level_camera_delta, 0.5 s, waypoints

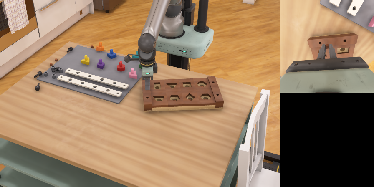R 18 1008 1394, 0 100 0, -4 0 100, 12. Camera 1098, -1 60 80, 100 1 0

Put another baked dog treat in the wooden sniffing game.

R552523472500499500497
